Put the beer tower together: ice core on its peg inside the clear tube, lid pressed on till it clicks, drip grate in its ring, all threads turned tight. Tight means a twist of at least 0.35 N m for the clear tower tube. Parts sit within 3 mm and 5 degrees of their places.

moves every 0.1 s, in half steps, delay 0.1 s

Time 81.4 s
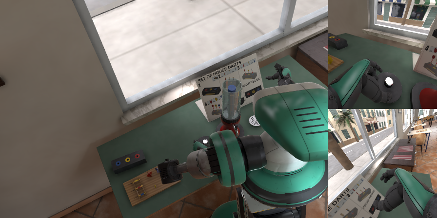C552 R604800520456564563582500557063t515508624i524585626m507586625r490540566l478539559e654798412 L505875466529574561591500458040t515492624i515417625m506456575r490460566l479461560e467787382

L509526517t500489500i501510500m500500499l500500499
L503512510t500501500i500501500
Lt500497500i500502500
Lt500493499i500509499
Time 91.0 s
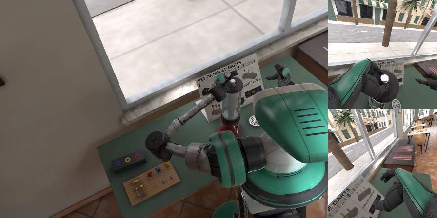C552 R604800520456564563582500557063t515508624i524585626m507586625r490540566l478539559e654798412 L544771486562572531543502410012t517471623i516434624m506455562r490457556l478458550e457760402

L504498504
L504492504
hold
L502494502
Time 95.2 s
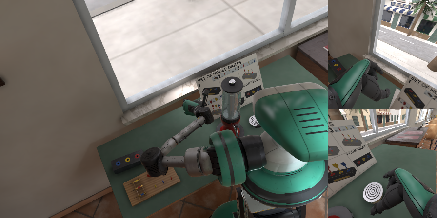C552 R592871493453575547571500571066t515492624i515601625m506543575r490540566l478539559e647805391 L496801487521564573596500472031t515485624i515422625m506456574r490460566l479461559e451764384

hold
L500500500
R498504504t500501500i500499500
R491520517i500499500
R482534529500498500500i500501500
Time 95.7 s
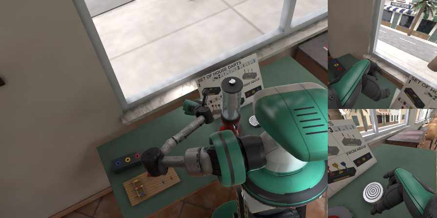C552 R592873494453575547571500571063t515493624i515598626m506543575r490540566l478539559e646806393 L496801487521565573596500472031t515485624i515422625m506456574r490460566l479461559e451765384

R478538531
R478536525
R481530519
R485522513
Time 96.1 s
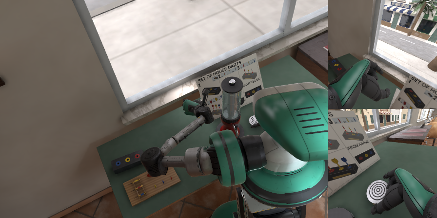C552 R587881500452575547570500571064t515493624i515600625m506543575r490540566l478539559e637807399 L496801487521565573596500472031t515485624i515422625m506456574r490460566l479461559e451765384

R493510508
hold
hold
R500500500t500505500i500498500
Rt500506500i500497500
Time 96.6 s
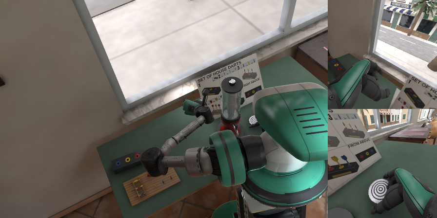C552 R586882501453575547570500571064t515493624i515600626m506543575r490540566l478539559e635807400 L496801487521565573596500472031t515485624i515422625m506456574r490460566l479461559e451765384

Rt500505500i500498500
Rt500505500i500502499
Rt500505500i500503498
Rt500501500i500508498
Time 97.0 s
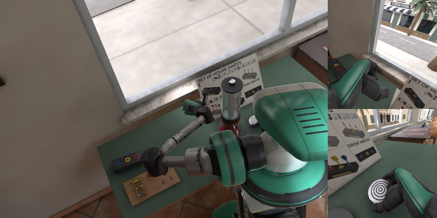C552 R586882501453575547570500571054t515500624i515594627m506543575r490540566l478539559e635807400 L496801487521565573596500472031t515485624i515422625m506456574r490460566l479461559e451765384

Rt500509501i500498500m500500498r500500499l501500499
Rt500517501i500488502m500500497r500500497l501500497
R500492500t501523500i501480502m500500497
R500474500t501522499m500500497r500500497l501500497
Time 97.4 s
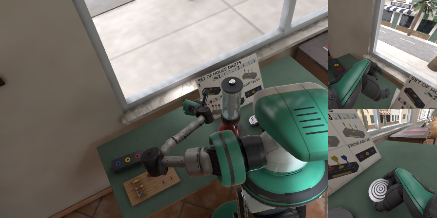C552 R586882501453575547570500571050t515503625i515593627m506543572r490540564l479539557e635807400 L496801487521565573596500472031t515485624i515422625m506456574r490460566l479461559e451765384

R502450500i500484501m500500497r500500497l501501497e529496492
R502432494m500500497r500500497e539494488
R505426480i500483501m500500497r500500497l500500498
R517434455500500500500t501519499m500500497r500500497l500500498
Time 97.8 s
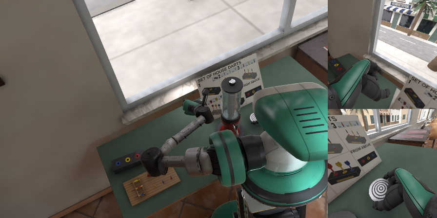C552 R586871500453575547570500571048t515505625i515594627m506544568r490540560l479540554e643806397 L496801487521565573596500472031t515485624i515422625m506456574r490460566l479461559e451764384

R527450432
R532472414500502500500t501520498i501481500m500500497r500501498l500501498e556486434
R534486408e554480433
R534494414
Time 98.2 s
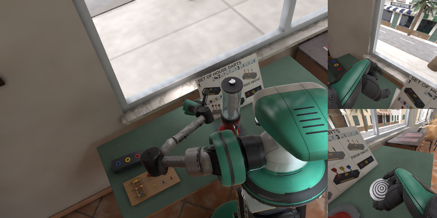C552 R592862485453575547571500571047t515507625i515593627m506544565r491540558l479540552e654803383 L496801487521565573596500472031t515485624i515422625m506456574r490460566l479461559e451765384

R529492428m500501498r499501499l500501499
R521492447
R512492467 L500500500
R505496484r500502499
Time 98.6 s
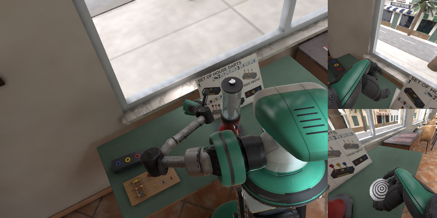C552 R597860471453575547571500571048t515506625i515593626m506545563r490541557l478541551e660799374 L496801487521565573596500472031t515485624i515422625m506456574r490460566l479461559e451764384

hold
hold
hold
hold
B499501500
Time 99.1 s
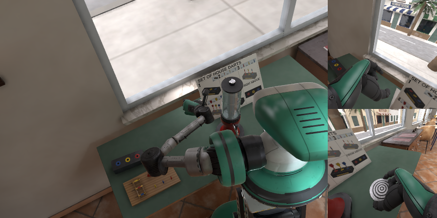C552 R598860470453575547571500571048t515506625i515593626m506545563r490543556l478541551e661799374 L496801487521565573596500472031t515485624i515422625m506456574r490460566l479461559e451764384

B496505500
B492512501
B487520501
B482526501
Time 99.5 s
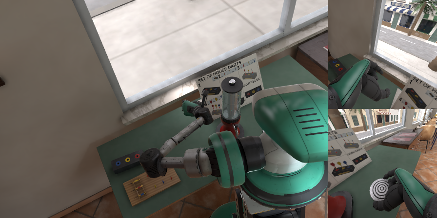C552 R594860467453575547571501571048t515506625i515593626m506545563r490543556l478541551e657799370 L493801484521565573596500473031t515485624i515422625m506456574r490460566l479461559e447764380

B478531501
B476534502
B475535502
B476534501
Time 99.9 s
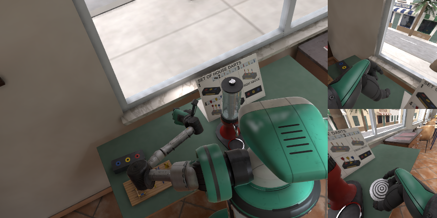C552 R581860454453575547570500571048t515506625i515593626m506545563r490543556l478541551e645799358 L479801470521564574596500473031t515485624i515422625m506456574r490460566l479461559e435764367

B478531501
B481527501
B485522501
B490515501
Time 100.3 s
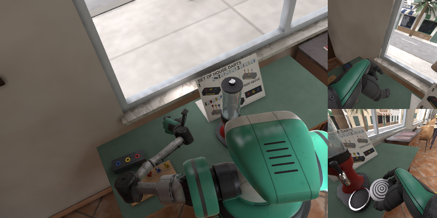C552 R570860444453575547570500571048t515506625i515593626m506545563r490543556l478541551e635799348 L468800460521564574596500473031t515485624i515422625m506456574r490460566l479461559e425764357

hold
hold
hold
hold
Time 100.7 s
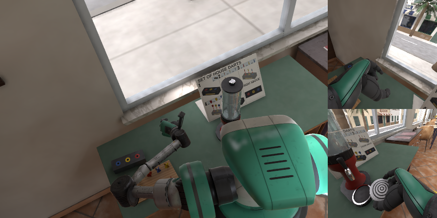C552 R570860443453575546570500571048t515506625i515593626m506545563r490543556l478541551e633799347 L468801459520565574596500473031t515485624i515422625m506456574r490460566l479461559e424764355

hold
hold
Rt500520498i502480501
hold
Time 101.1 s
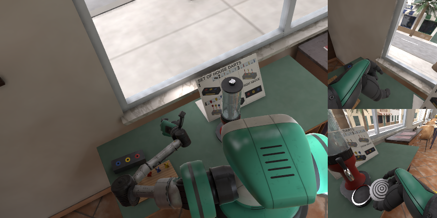C552 R569860443453575547570500571048t515506625i515593626m506545563r490543556l478541551e633799347 L467801458521564574596500473031t515485624i515422625m506456574r490460566l479461559e424764355

hold
hold
hold
R496520500
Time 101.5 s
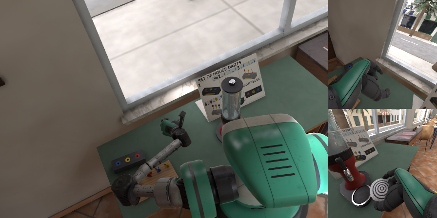C552 R570860443453575546570500571048t514506624i516593626m506545563r490543556l478541551e633799347 L468801459520565574596500473031t515485624i515422625m506456574r490460566l479461559e424764355

R492540501498500498500
R492544501t502520499i500480501
R494534502498502498500
R496522500
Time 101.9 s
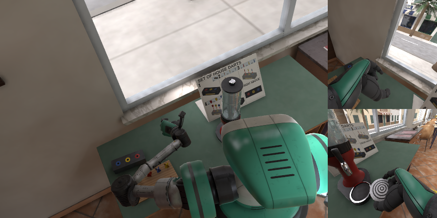C552 R568868443454576546571500571048t514506624i515593626m506545563r490543556l478541551e629801348 L467801459520565574596500473031t515485624i515422625m506456574r490460566l479461559e424764355

R498508500
hold
hold
R500500500t503521499
hold
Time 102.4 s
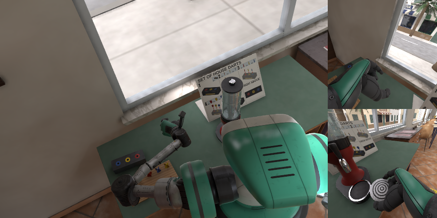C552 R568869443454576546571500571048t514506624i515593626m506545563r490543556l478541551e628802348 L467801459520565574596500473031t515485624i515422625m506456574r490460566l479461559e424764355

R498500504
R483498517498500498500
R463498533496500496500
R448500548494500494500e452522549
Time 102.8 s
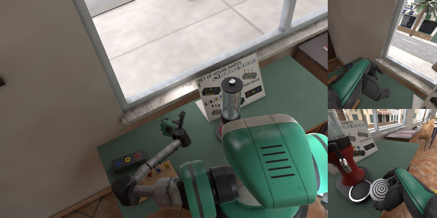C552 R565869446455577545571500571048t515506625i515594626m506545563r490543556l478541551e624804351 L468801459520565574596500473031t515485624i515422625m506456574r490460566l479461559e424764355

R440504556494500494500e443522558
R442506554494498494500
R453510545494500494500
R466514531496500496500
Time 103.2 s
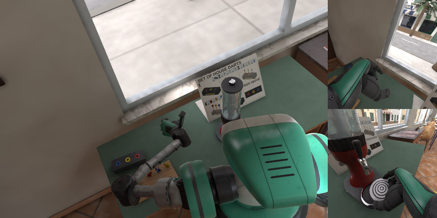C552 R554871457458581542570499571048t515506625i515594626m506545563r490543556l478541551e612807362 L467801459520565574596500473031t515485624i515422625m506456574r490460566l479461559e424765355

R478518520496500496500
R489518509e486500521
R498516502e499498518
R502514500e503498510
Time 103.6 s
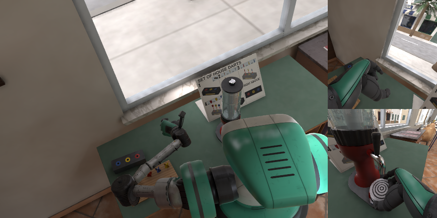C552 R549875460460582540571499571048t515506625i515594626m506545563r490543556l478541551e608808367 L467801459520565574596500473031t515485624i515422625m506456574r490460566l479461559e424764355

R502512500
R498508502502500504500
R496504504506500506500
R496502502508500507500
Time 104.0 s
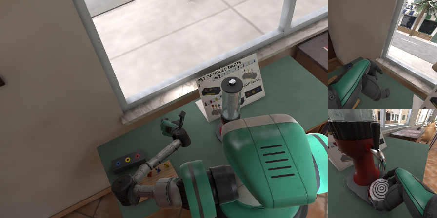C552 R549877461459581541571500571048t515506625i515594626m506545563r490543556l478541551e607808368 L467801459520565574596500473031t515485624i515422625m506456574r490460566l479461559e424764355

R500504498508500507500
R502506498
R502506498504500504500
R500502500
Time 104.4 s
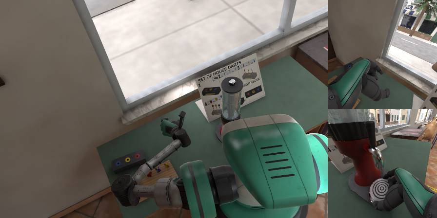C552 R549878461456578545571499571048t515506625i515594626m506545563r490543556l478541551e608808367 L467801459520565574596500473031t515485624i515422625m506456574r490460566l479461559e424764355

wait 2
R500502500
Rt501515499i501484501
R500502500t500505500i500495501
Rt500499500i500501500
Rt500499500i500501500
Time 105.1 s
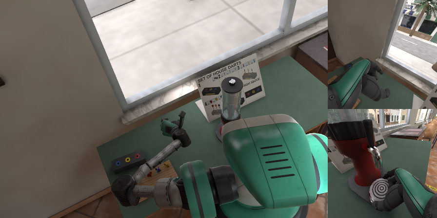C552 R549879461455577545571499571051t516505624i515595626m506545563r490543556l478541551e608808367 L467801459520565574596500473031t515485624i515422625m506456574r490460566l479461559e424764355

Rt500498500i500501500
Rt500498500i500502500
Rt500493500i500506499m500500502r500499501l500499501
Rt500489500i500506499m500499506r500499502l501497503
R500500500r500498506l500498505
Ri499500500m500500506r500499504
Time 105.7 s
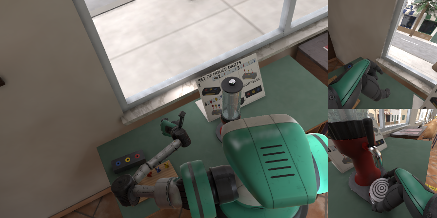C552 R549879461455577545571499571063t515495625i515601625m506544567r490542558l479539553e608808367 L467801459520565574596500473031t515485624i515422625m506456574r490460566l479461559e424764355

R502498500m500500506l500500502
R509484491r500498503l500501503
R519468481m500500503r500498503
R530452468r500499503l500501503
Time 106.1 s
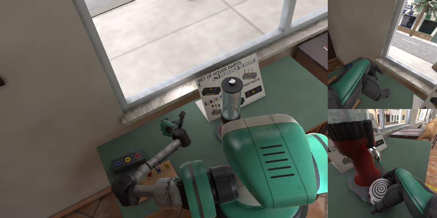C552 R550877459455577545571499571065t515493624i515601625m506544573r490540563l478539557e611807364 L467801459521565574596500473031t515485624i515422625m506456574r490460566l479461559e424764355

R541446457
R550446450r500501501l501500501e574480455
R554448448r500501501
R550454450r500501501l501499500
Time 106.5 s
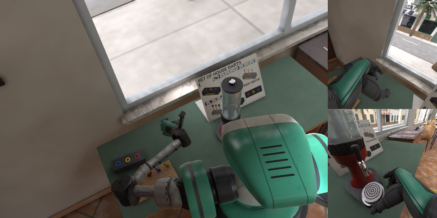C552 R560866450455577545571499571065t515493624i514601625m506544574r490540565l478540559e625804355 L467801459521565574596500473031t515485624i515422625m506456574r490460566l479461559e424765355

R543462457l500499500
R530474468
R520482479
R509490489
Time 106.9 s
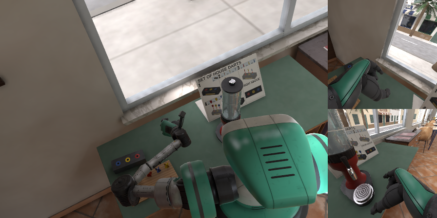C552 R568858442455577545571499571065t515493624i514601625m506544574r490540566l479539559e634799349 L467801459520565574596500473031t515485624i515422625m506456574r490460566l479461559e424765355

hold
hold
hold
hold
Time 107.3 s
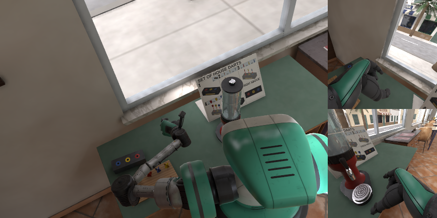C552 R568858441455577545571499571065t515493624i514601625m506544574r490540566l478539559e634798348 L467801459520565574596500473031t515485624i515422625m506456574r490460566l479461559e424765355

hold
hold
hold
hold
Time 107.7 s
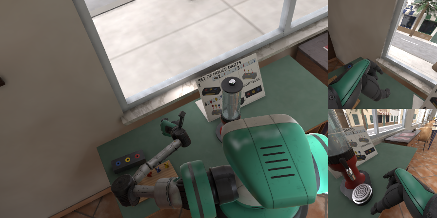C552 R568858441455577545571499571065t515493624i514601625m506544574r490540566l478539559e634798348 L467801459520565574596500473031t515485624i515422625m506456574r490460566l479461559e424765355

hold
hold
hold
hold
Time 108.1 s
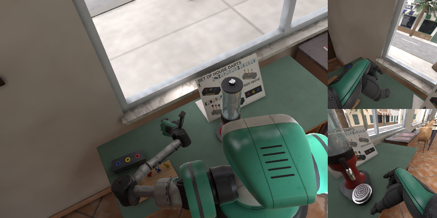C552 R568858441455577545571499571065t515493624i514601625m506544574r490540566l478539559e634798348 L467801459520565574596500473031t515485624i515422625m506456574r490460566l479461559e424765355

done
